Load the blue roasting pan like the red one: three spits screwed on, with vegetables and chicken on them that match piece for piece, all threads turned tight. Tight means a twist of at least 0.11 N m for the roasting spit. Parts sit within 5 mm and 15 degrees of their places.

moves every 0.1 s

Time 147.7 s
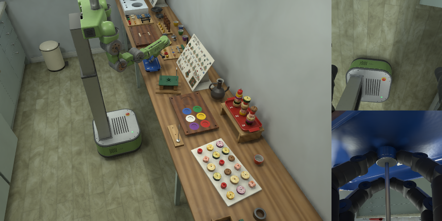C545 R462813719448582522460499408020t519483646i518518646m482509643r482492643e439761651 L342800847500600500593500537126t518574647i518426647m482426647r482574647e361750773

R500499501501555500500t500507497m500499499r500501499
R500499501501555500500t500509496i500487496m500496499r500503499
R501499501500556500500t500509497
R501499500500555500500t500510497i500486496r500503500
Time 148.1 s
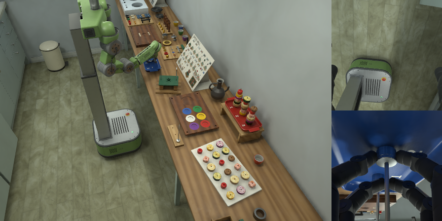C545 R464813720482583553405500469019t519483646i518517646m482507643r482493642e420771633 L342800847500600500593500537126t518574647i518426647m482426647r482574647e361750773

R501499500501555500500t500511497i500485495m500495499r500505499
R502499499501555500500t500512496i500483494m500494498r500506498
R502499499501555500500t500512495m500494497
R501499499500555500500
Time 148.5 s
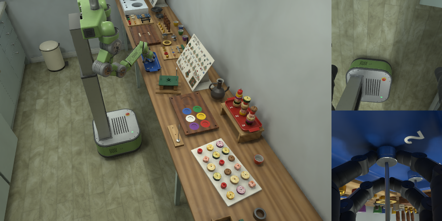C545 R465813720522582552408500539018t519483647i518517647m482506643r482494643e408773624 L341800847500600500593500537126t518574647i518426647m482426647r482574647e361750773

R502499498500556500500
R502499498500557499500
R501499497500556499500
R501499497500556500500
